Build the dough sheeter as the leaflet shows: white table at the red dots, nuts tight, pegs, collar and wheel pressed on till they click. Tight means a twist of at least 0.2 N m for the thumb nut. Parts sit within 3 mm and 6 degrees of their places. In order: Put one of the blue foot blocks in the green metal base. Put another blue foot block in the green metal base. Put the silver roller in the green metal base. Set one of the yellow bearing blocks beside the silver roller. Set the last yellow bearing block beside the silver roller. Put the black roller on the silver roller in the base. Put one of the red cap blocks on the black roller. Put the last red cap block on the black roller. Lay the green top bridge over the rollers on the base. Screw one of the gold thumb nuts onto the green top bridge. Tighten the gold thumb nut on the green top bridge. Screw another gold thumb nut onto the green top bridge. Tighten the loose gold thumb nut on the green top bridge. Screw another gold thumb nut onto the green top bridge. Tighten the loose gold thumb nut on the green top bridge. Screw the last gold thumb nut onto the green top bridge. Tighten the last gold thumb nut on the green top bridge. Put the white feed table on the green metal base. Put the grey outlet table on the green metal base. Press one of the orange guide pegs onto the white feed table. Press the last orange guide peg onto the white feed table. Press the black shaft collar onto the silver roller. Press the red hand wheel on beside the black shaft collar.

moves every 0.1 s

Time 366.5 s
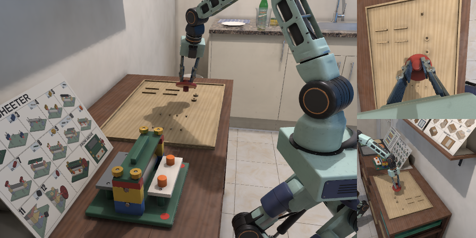C526 R509606568487596526599512505031e570505487

R487495446482503501500
R486495446482503501500
R486494447482502501500
R487494446481502500500
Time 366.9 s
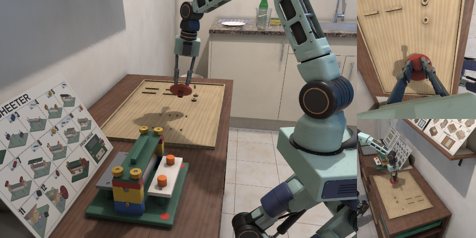C526 R503603542487599499599513497031e571503484

R487494446482503500500
R486495447482503500500
R487495447482502500500
R487495447482502500500
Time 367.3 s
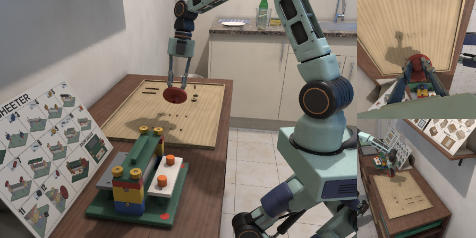C526 R498600519487596475599511490031e570503483

R487494446482503500500
R486494446482503499500
R486494447482502499500
R487494448482502499500
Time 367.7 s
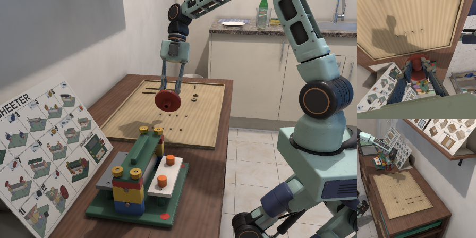C526 R492598496487586451599506484031e569503483

R487494447482502499500
R487495448483502499500
R488498452484501499500
R492506466488501499500
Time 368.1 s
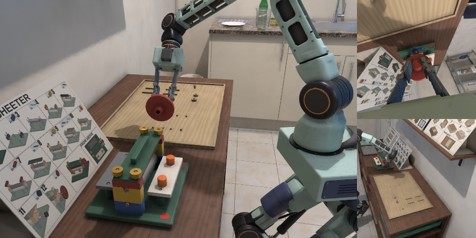C526 R488596475487573433598500481031e566505484

R495513481493501499500
R498510493
R500504498
hold
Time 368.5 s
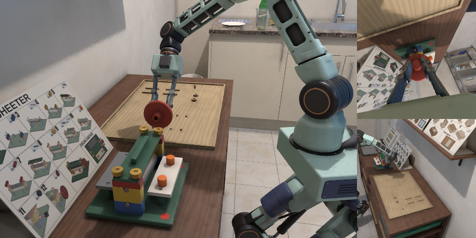C526 R487600472487571430598499481031e564507485

hold
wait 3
R500499501
hold
R500499500499500500500
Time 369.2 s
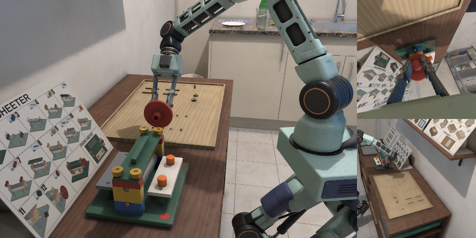C526 R487599472487571430598499481031e564507485

hold
hold
R499514499
R499527498
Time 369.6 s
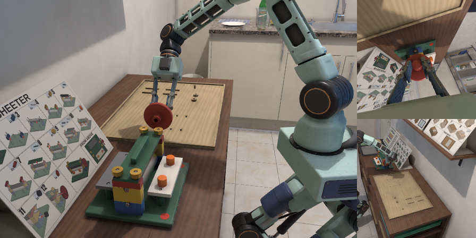C526 R487603472487570430598498481031e563508486

R499532498
R499529498
R499520496
R499510494501500501500
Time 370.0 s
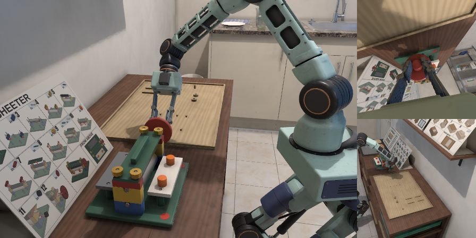C526 R486613471487570430598498481031e559512490

R499503493
R498501493
R499500494
R499499494
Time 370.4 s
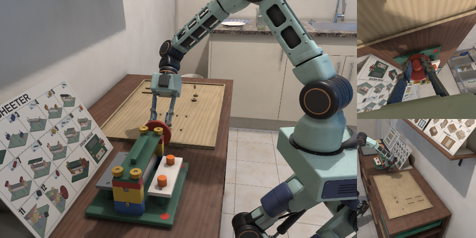C526 R486614468487570430598500481031e559512489

hold
hold
hold
R500500496
R499500492
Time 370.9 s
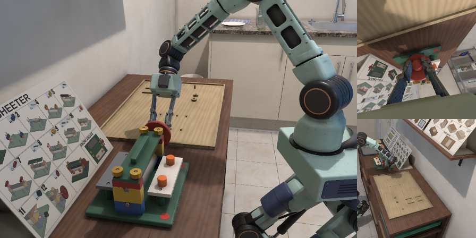C526 R485614466487570430598500481031e559511488

R498499490
R498499492
R499500494
R499500495
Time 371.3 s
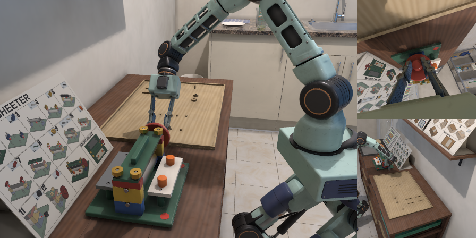C526 R485614463487571430598499481031e559511487

R499500493
R499499492
hold
hold
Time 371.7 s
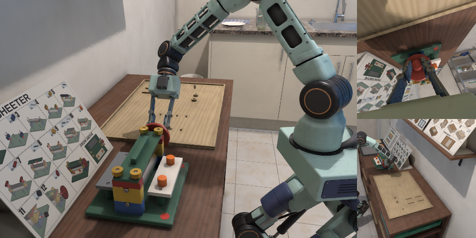C526 R485614463487571431598499481031e559511487

R500500496
R500500499
R501500503
R502500505499499500500
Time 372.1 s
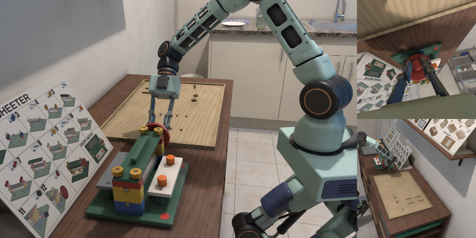C526 R485614463487570430598499481031e559511487

R502499506
hold
hold
R501499500
R500499497
